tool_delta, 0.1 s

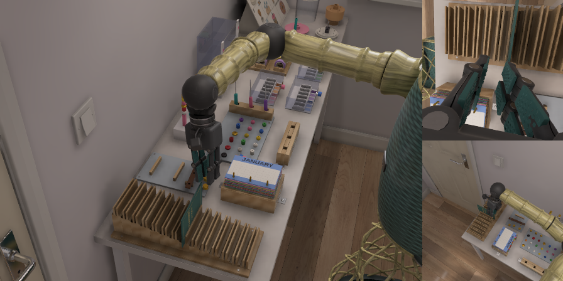R 2 903 960, 9 97 -21, -85 18 49, 22. Base. Camera 1091, 1 64 77, 100 -1 0

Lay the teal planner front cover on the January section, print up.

R518506501490491488500 B500500500
